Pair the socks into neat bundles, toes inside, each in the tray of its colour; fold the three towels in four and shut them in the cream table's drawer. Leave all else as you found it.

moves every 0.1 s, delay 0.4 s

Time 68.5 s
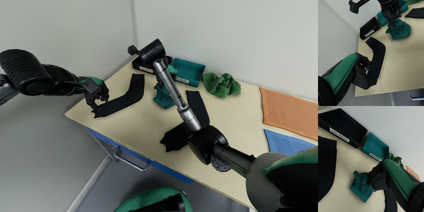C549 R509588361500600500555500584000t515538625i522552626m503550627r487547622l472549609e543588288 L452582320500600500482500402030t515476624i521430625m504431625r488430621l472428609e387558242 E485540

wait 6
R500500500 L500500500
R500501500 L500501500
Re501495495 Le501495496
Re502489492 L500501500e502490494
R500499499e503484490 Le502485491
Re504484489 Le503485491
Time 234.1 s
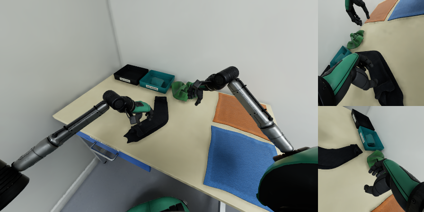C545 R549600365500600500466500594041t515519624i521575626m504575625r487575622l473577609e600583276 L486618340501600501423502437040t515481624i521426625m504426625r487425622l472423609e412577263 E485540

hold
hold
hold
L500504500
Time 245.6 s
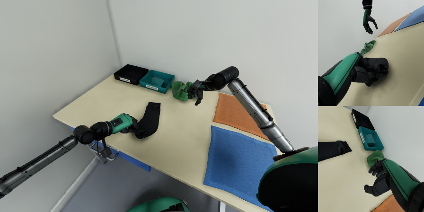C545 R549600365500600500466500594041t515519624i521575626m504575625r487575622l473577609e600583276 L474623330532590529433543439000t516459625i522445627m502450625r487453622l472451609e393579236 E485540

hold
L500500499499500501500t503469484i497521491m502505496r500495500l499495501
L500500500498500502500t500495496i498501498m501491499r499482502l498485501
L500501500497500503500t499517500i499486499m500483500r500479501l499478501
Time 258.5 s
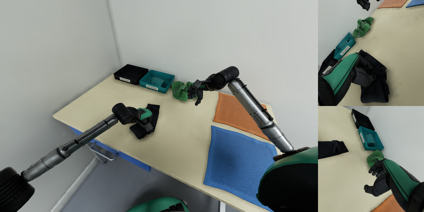C545 R549600365500600500466500594041t515519624i521575626m504575625r487575622l473577609e600583276 L487627340502600503446503416003t515468625i522449626m504449627r487452622l473451609e414582259 E485540

L504485511504498497500
L505485512505498497500
L505485514507497497500
L505485516508496496500
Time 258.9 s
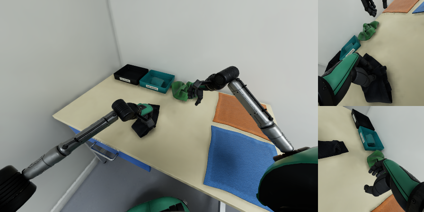C545 R549600365500600500466500594041t515519624i521575626m504575625r487575622l473577609e600583276 L489621344504600508450509414003t515468625i522449626m504449627r487452622l473451609e415582261 E485540

L505486518509496496500
L506487519509497496500
L505488519509497496500t506456477
L504489517509497495500
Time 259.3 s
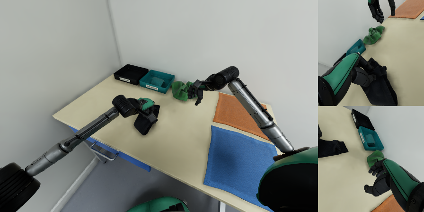C545 R549600365500600500466500594041t515519624i521575626m504575625r487575622l473577609e600583276 L491615349508598515453517413003t515467625i522449626m504449627r487452622l473451609e416581262 E485540

L503492513509496495500
L502495508509496495500
L501498502510497495500
L499500497512498495500
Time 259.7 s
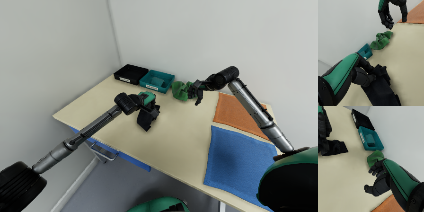C545 R549600365500600500466500594041t515519624i521575626m504575625r487575622l473577609e600583276 L493610357512595528458530414003t515467624i522449626m504448628r487452622l473451609e419582263 E485540

L498502493513497495500e499517477
L497501490513497495500e501519474
L496502488512498496500
L495503487511498496500
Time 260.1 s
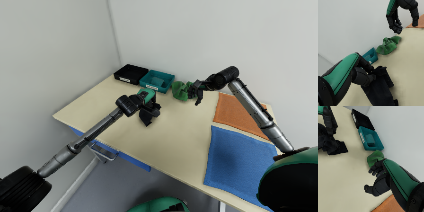C545 R549600365500600500466500594041t515519624i521575626m504575625r487575622l473577609e600583276 L494607361517590540465543417003t515466624i522448626m504448628r487452622l473451609e421586260 E485540

L496502489509498497500
L498502492506499498500i496527486
L499500496
hold
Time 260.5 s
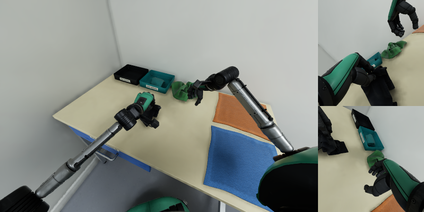C545 R549600365500600500466500594041t515519624i521575626m504575625r487575622l473577609e600583276 L494608359521581555471559425003t514466624i522448626m504448628r487452622l473451609e421593251 E485540

hold
hold
hold
hold
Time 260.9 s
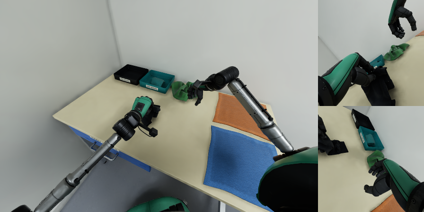C545 R549600365500600500466500594041t515519624i521575626m504575625r487575622l473577609e600583276 L492608356522575563474567430003t514466624i522448626m504448628r487452622l473451609e423598243 E485540

L499501498499500500500
L498501497498501500500
L496502495496502501500
L494502494495503502500
L493503493494504503500
L493504492493504503500
L492505491492504504500
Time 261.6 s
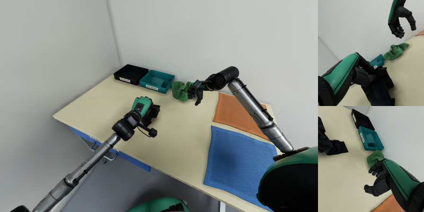C545 R549600365500600500466500594041t515519624i521575626m504575625r487575622l473577609e600583276 L492608355522576562474566429003t514466624i522448626m504448628r487452622l473451609e422597243 E485540

L492506491491504504500
L492506492491505504500
L493506492492504503500
L493506492493504504500
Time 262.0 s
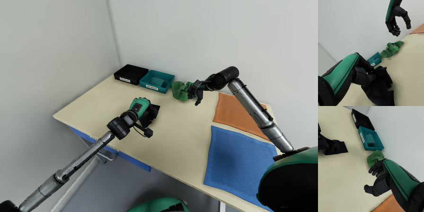C545 R549600365500600500466500594041t515519624i521575626m504575625r487575622l473577609e600583276 L490610352522581554468559426003t514466624i522448626m504448628r487452622l473451609e415593245 E485540

L493507492492503504500
L492507493492502504500
L493508492492502504500
L493508493493502504500
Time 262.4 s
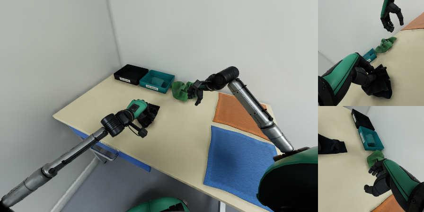C545 R549600365500600500466500594041t515519624i521575626m504575625r487575622l473577609e600583276 L486613348521588543461548422003t515466624i522448626m504448628r487452622l473451609e408587248 E485540

L493508493493503504500
L493509494492503504500
L494509494492503505500
L495510494491502506500
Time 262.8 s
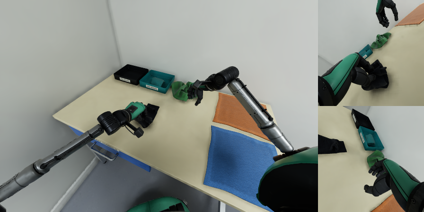C545 R549600365500600500466500594041t515519624i521575626m504575625r487575622l473577609e600583276 L483616344517593533456537418003t515466624i522448626m504448628r487452622l473451609e404582250 E485540

L495510495490502506500e500489512
L496510496490502506500
L496508498491502506500
L498507498493501505500
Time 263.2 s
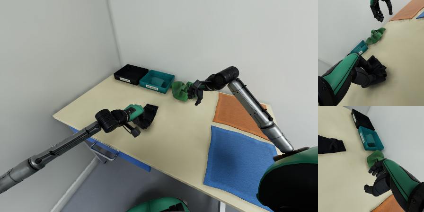C545 R549600365500600500466500594041t515519624i521575626m504575625r487575622l473577609e600583276 L481620341513597522450526417003t515466625i522448626m504448628r487452622l473451609e402579252 E485540

L499505499495501503500
hold
L499501499499500501500
L500500499
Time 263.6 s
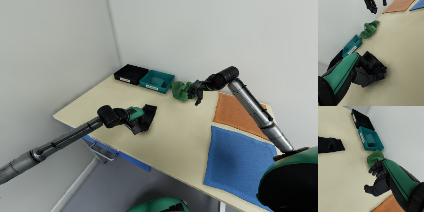C545 R549600365500600500466500594041t515519624i521575626m504575625r487575622l473577609e600583276 L479624339505599509447511416003t515466625i522449626m504448628r487452622l473451609e403576256 E485540

hold
hold
hold
Lt505459479i497524488m501515491r500499500l499499501
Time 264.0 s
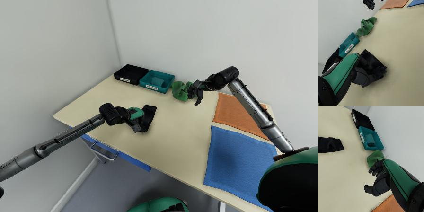C545 R549600365500600500466500594041t515519624i521575626m504575625r487575622l473577609e600583276 L478625339503600505446506416003t515467625i522449626m504448628r487452622l473451609e403575257 E485540

Lt503476491i499506497m500499497r499489502l495488503
Lt500509500i500479501m499480500r499472503l498477503
Lt500529500i500463500m499464498r500464501l501468501
Lt500535500i499465498m500467498r501475499l504475499
Lm501480498r502488498l502482497
Lt500509499i500493499r501492498l501489497
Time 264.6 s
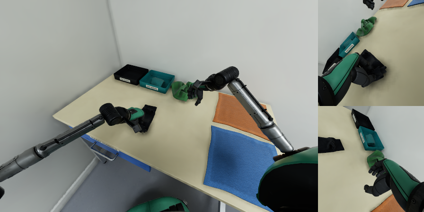C545 R549600365500600500466500594041t515519624i521575626m504575625r487575622l473577609e600583276 L478625339502600505446505416004t515466625i521448626m505447627r487450622l471448610e404575258 E485540

Lm500499500
Lt500498500
Li500501500
hold
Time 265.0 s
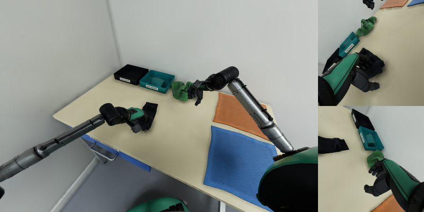C545 R549600365500600500466500594041t515519624i521575626m504575625r487575622l473577609e600583276 L478625339502600505446505416069t515496625i521411625m504411625r487417623l472415611e404575257 E485540

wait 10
L500499500
hold
hold
hold
hold
hold
hold
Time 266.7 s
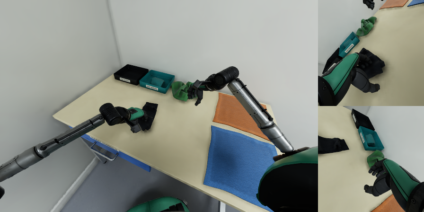C545 R549600365500600500466500594041t515519624i521575626m504575625r487575622l473577609e600583276 L478625339502600505446505416070t515496624i521411625m504411625r488411622l472409608e404575258 E485540

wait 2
L499497500
L499494500
L498489500
L498487499
L497483500
L497481500
L496480500
L496481499
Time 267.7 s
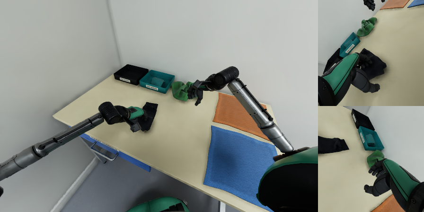C545 R549600365500600500466500594041t515519624i521575626m504575625r487575622l473577609e600583276 L478623339502600505446505416070t515496624i521411625m504411625r488411622l472409608e403574258 E485540

L497482500
L497484500
L498488500
L499492500
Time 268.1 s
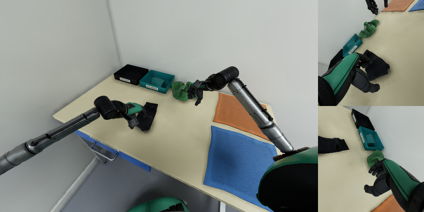C545 R549600365500600500466500594041t515519624i521575626m504575625r487575622l473577609e600583276 L477616339502600505446505416070t515496624i521411625m504411625r488411622l472409608e401572258 E485540

hold
L500498500
hold
hold
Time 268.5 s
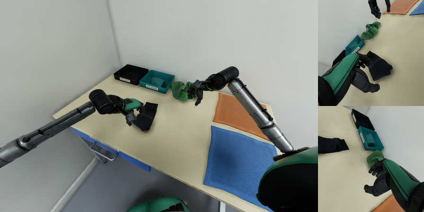C545 R549600365500600500466500594041t515519624i521575626m504575625r487575622l473577609e600583276 L475610339502600505446505416070t515496624i521411625m504411625r488411622l472409608e400570258 E485540

L501500502499499500500t500505500i500494500m500495500r500494500l500495498
L503500504t500511500i500489500m500489500r500489500l500492496
L506500507500497500500t500514499i500489500m500486500r500488500l500489495
L508501509500496500500r500491500
L509503511499495500500i500495499r500494500
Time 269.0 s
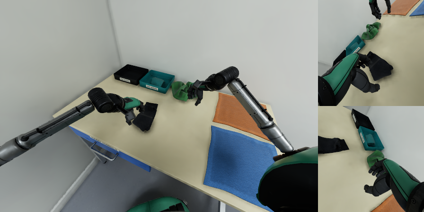C545 R549600365500600500466500594041t515519624i521575626m504575625r487575622l473577609e600583276 L475609339502600505446505416070t515496624i521411625m504411625r488411622l472409608e400569259 E485540

L508504512499495501500r500497500
L508504511499495501500
L508505510500495500500
L506506508500495500500
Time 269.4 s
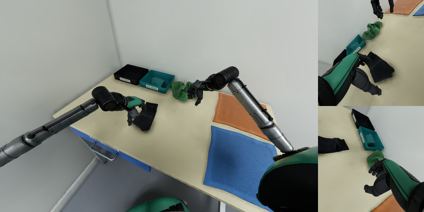C545 R549600365500600500466500594041t515519624i521575626m504575625r487575622l473577609e600583276 L477609341502600504449505414096t515509624i521399625m504397626r488398622l473399604e403570261 E485540

L504507506499495500500
L503506503499496501500
L501507502500496501500
L501509500500498500500
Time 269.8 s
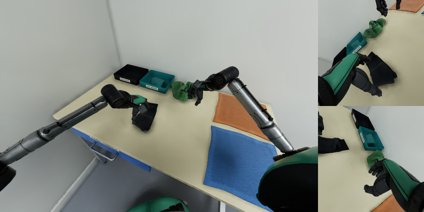C545 R549600365500600500466500594041t515519624i521575626m504575625r487575622l473577609e600583276 L481611346501600503455503411096t515511623i521396625m504396625r487395622l472397603e408570265 E485540

L500511500
L500511500e500501499
L500510500
L500508500
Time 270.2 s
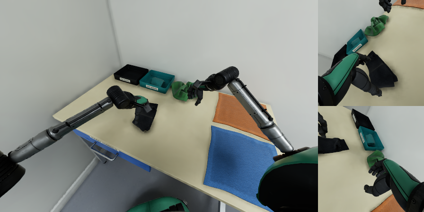C545 R549600365500600500466500594041t515519624i521575626m504575625r487575622l473577609e600583276 L482614348500600502460502408096t515511623i521396625m504396625r487395622l472397603e411572266 E485540

L500506500
hold
hold
hold
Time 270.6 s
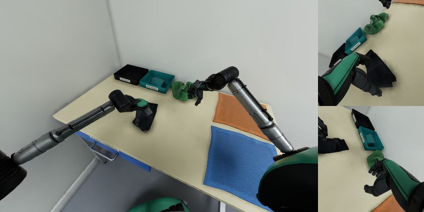C545 R549600365500600500466500594041t515519624i521575626m504575625r487575622l473577609e600583276 L482618348500600501461502408096t515511623i521396625m504396625r487395622l472397603e411573266 E485540

L500501499
L500503499
L500506500
L500507500
L500509500
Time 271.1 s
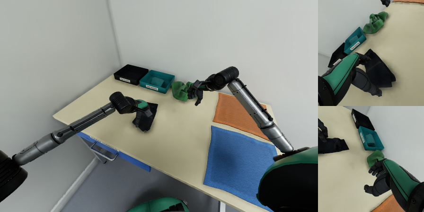C545 R549600365500600500466500594041t515519624i521575626m504575625r487575622l473577609e600583276 L482620348501600502461502408096t515511623i521396625m504396625r487395622l472397603e411573266 E485540

L500510500
L500511500
L500510500
L500509500
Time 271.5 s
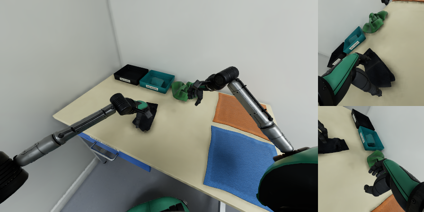C545 R549600365500600500466500594041t515519624i521575626m504575625r487575622l473577609e600583276 L482622348501600501461502408096t515511623i521396625m504396625r487395622l472397603e412574265 E485540

L500508500
L500506499
L500504499
L500502500
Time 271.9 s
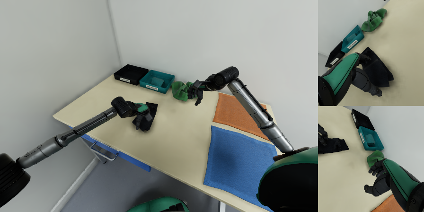C545 R549600365500600500466500594041t515519624i521575626m504575625r487575622l473577609e600583276 L482626348501600502461502408096t515511623i521396625m504396625r487395622l472397603e412575265 E485540

hold
hold
hold
Lt500491501i500508501m500505500r500505500l500504502
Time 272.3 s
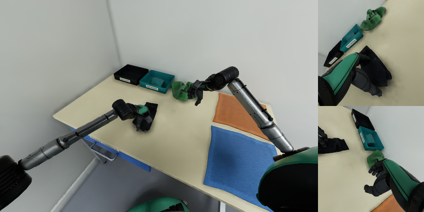C545 R549600365500600500466500594041t515519624i521575626m504575625r487575622l473577609e600583276 L482629347501600502461502408096t515511623i521396625m504396625r487395622l472397603e413576264 E485540

Lt500485501i500514501m500511500r500511500l500509504
Lt500485501i500513501m500512500r500511500l500510505
Lt500488500i500511500m500512500r500511500l500511503
Lt500488500i500510500m500512500r500511500l500512501
Lt500487500i500510500m500512500r500511500l500512500
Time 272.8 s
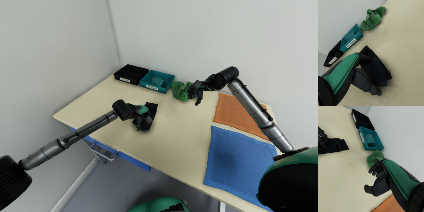C545 R549600365500600500466500594041t515519624i521575626m504575625r487575622l473577609e600583276 L482629348501600502461502408092t515506624i521400626m504398625r488398622l473400605e413577264 E485540

Lt500488500i500510500m500512500r500512500l500512500
Lt500490500i500511500m500512500r500512500l500510500
Lt500491500i500512500m500512500r500512500l500506500
Lt501494499i500505499m500503499r500507500l500501500
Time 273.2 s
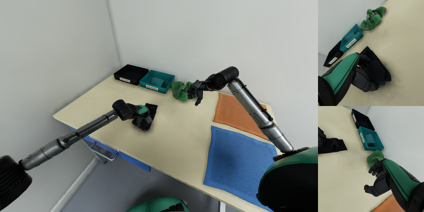C545 R549600365500600500466500594041t515519624i521575626m504575625r487575622l473577609e600583276 L482629348501600502461502408060t515490624i521415626m504414626r488413622l473417609e413577264 E485540

Lt502477494i499513497m500507498r500507500l500502500
Lt504462485i499520493m500511496r500506500l500504500
Lt504463484i499521493m500512496
Lt503475489i500517495m500509498r500505500l500505500
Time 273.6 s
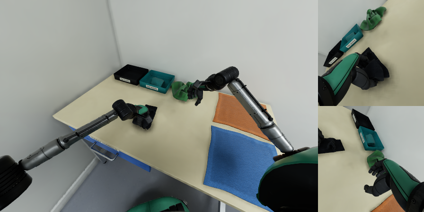C545 R549600365500600500466500594041t515519624i521575626m504575625r487575622l473577609e600583276 L482629348501600502461502408036t515479625i521428626m504428626r488427622l473428609e413577264 E485540

Lt502484494i500513497m500506499l500504500
Lt501489497i500511498m500505500r500504499l500504500
Lt500493499i500509499r500505499l500504500
Lt500496500i500507499m501504500
